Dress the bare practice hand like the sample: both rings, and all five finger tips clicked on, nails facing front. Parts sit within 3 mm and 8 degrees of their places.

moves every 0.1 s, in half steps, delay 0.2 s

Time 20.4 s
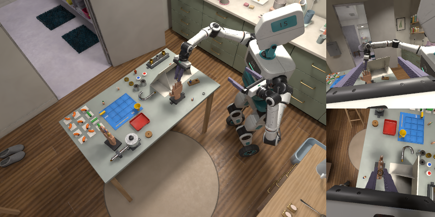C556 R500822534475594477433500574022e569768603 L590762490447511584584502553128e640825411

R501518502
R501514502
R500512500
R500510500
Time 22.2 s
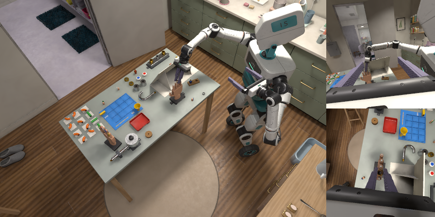C556 R500828535474594477433500574022e569771605 L591762491447511584584502553128e640825411

hold
R497512499
R496510499
R496510501
R499510503
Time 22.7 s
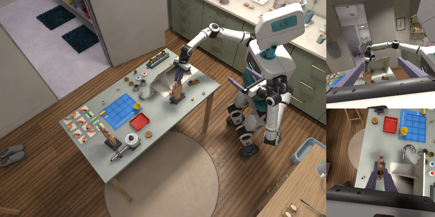C556 R500828535474594477433500574022e569771605 L591762491447511584584502553128e640825411

R499510504
hold
R502512506
hold
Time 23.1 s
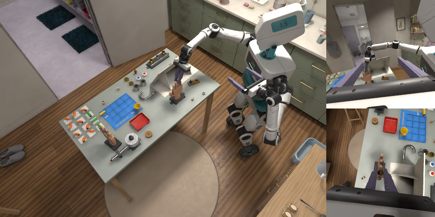C556 R500828535474594476433500574022e569771605 L591762490447511584584502553128e640825411

R505510507
R506512504
hold
R499504503
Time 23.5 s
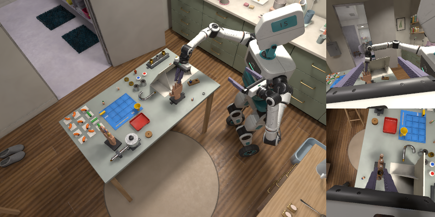C556 R500828535474594476433500574022e569771606 L591762490447511584584502553128e640825411

R499504503
R498506501501500502500
R498510501
R499510503
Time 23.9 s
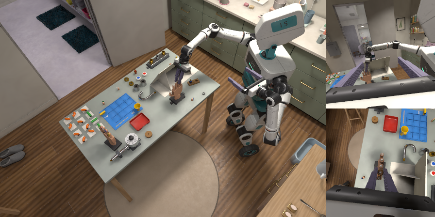C556 R500830535475594477433500574022e569772606 L591762490447511584584502553128e640825411

R500510500
R500510500500500500500
R500508500
R500508500
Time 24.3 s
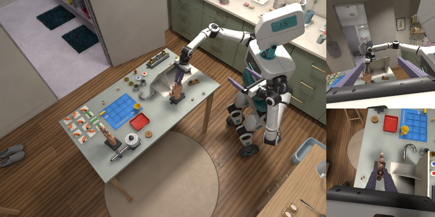C556 R500832535474594477433500574022e569773606 L591762490447511584584502553128e640825411

R500510500
R500512500
R500510500
R500510500498500501500
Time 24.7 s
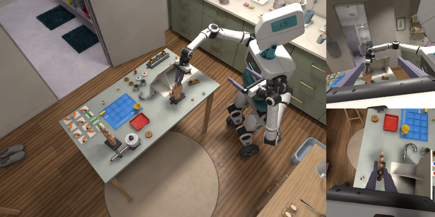C556 R500833535474594477433500574022e568774606 L591762490447511584584502553128e640825411

R500510500
R500510500
R500510500
R500510500
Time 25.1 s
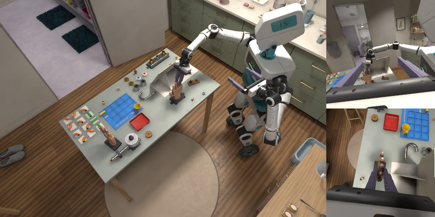C556 R500836535474593476433500574022e568775607 L591762490447511584584502553128e640825411

R500510500
R500512500
R500512500
R500510500
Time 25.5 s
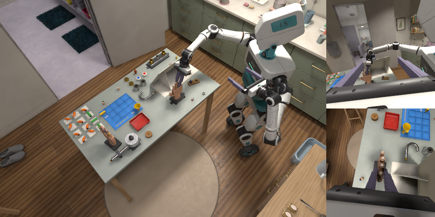C556 R500838535473593476433500574022e568776608 L591762490447511584584502553128e640825411

R500510500
R500512500
R500512500
R500510500
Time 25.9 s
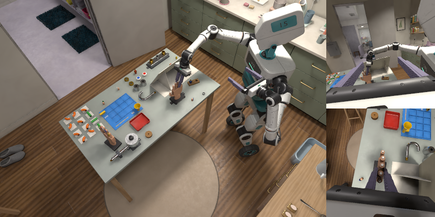C556 R500840535473593476433500574022e568777608 L591762490447511584584502553128e640825411

R500512500
R500514500
R500516500502500499500
hold
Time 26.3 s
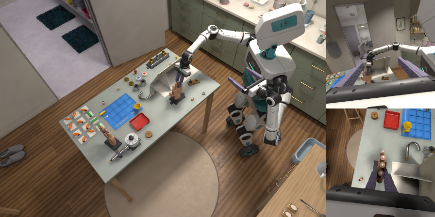C556 R500841535473593476433500574022e568777608 L591762490447511584584502553128e640825411

hold
hold
hold
R498502501500500500500
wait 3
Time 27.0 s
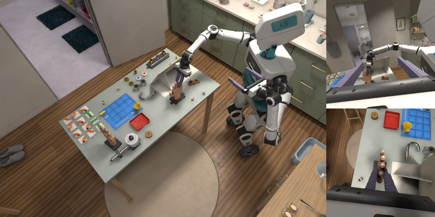C556 R500841535473593476433499574022e568777608 L591762490447511584584502553128e640825411

hold
R497502499500500500512
hold
hold
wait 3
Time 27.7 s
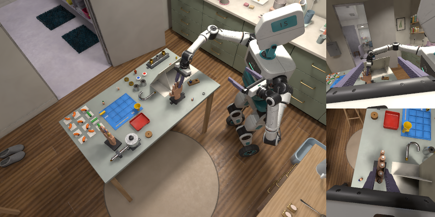C556 R500841535473593476433499574034e568777608 L591762490447511584584502553128e640825411

hold
R500486500
R502466499
R503438501
R507418502499500498503
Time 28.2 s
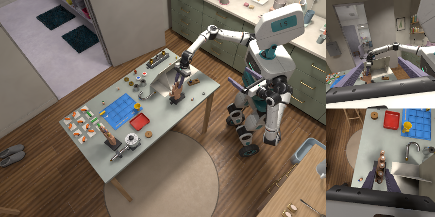C556 R500840535473593476433499574034e568777608 L590762490447511584584502553128e640825411

R524412502500504500500
R547424506500506500506
R574452511498510501500
R596480512498514501504
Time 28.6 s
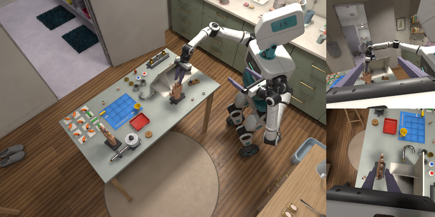C556 R502824535472593476434500575034e570770608 L590762490447511584584502553128e640825411

R607508514498514501500
R609526513498514501500e526484554
R605542515498514501500
R601554514500514500500
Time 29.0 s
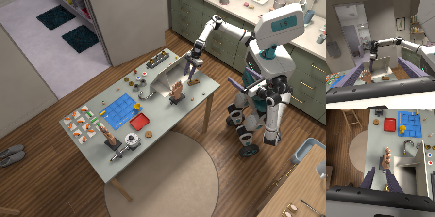C556 R521819538469592477441500581041e575764620 L591762490447511584585502553128e640825411

R591570511500512500500
R580582509500510500500
R560594508499508498500
R540602505499506498500e484534497
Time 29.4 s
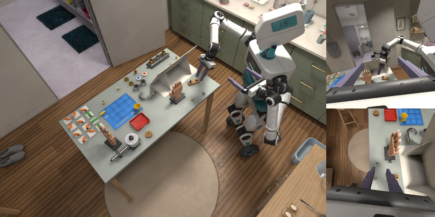C556 R543830541465591480449499586041e579763628 L591762490447511584585502553128e640825411

R520608503e481540488
R509606501e479544484
R504592501500500500500
R502574499
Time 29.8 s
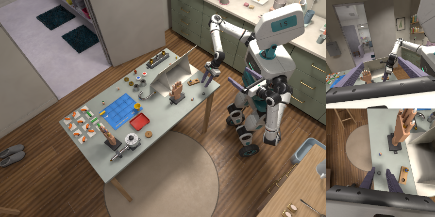C556 R552851542464591481453500589041e576771627 L591762490447511584584502553128e640825411

R500554500
R500536500
R500522500
R500514500
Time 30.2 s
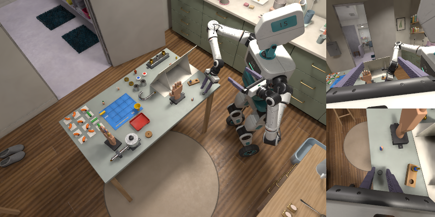C556 R553868542464591481453500589041e572780624 L590762490447511584584502553128e640825411

hold
R498502501
hold
hold
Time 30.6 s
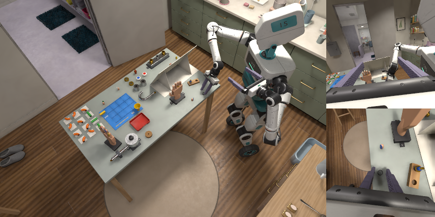C556 R553872542464591481453500589041e572782624 L591762490447511584584502553128e640825411

R501518502500500500492
R501534502500500500490
R500532500
R500520500e497508499
R502510499e499502496
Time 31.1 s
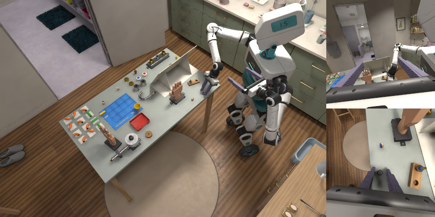C556 R553876542464591481453500589038e571785624 L591762490447511584584502553128e640825411

Re499500498
hold
R498500501498500501469
hold
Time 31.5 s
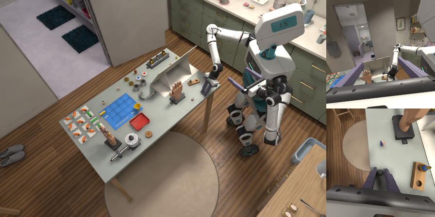C556 R553878542464591481454500589031e571786623 L591762490447511584584502553128e640825411

hold
hold
hold
hold
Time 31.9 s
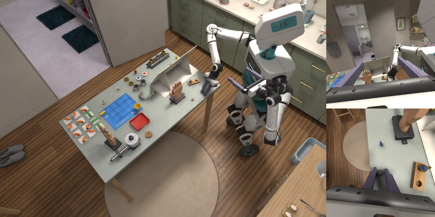C556 R553878542464591481453500589031e571786624 L591762490447511584584502553128e640825411

R500498500
R500488500
R500476500
R500466500
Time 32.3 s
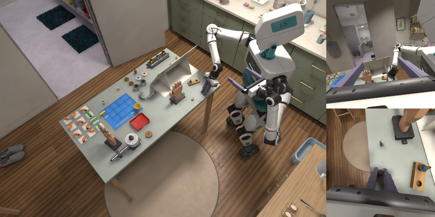C556 R553878542464591481454500589022e571786624 L590762490447511584584502553128e640825411

R500464500
R500476500e503478501
hold
hold
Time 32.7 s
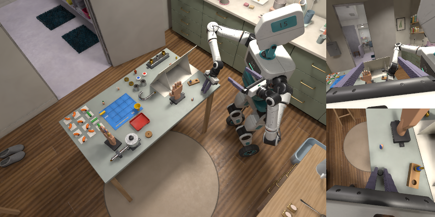C556 R553871542464591481454500589022e572783625 L591762490447511584585502553128e640825411

hold
R500484500
R500460500
R499426498502500499500
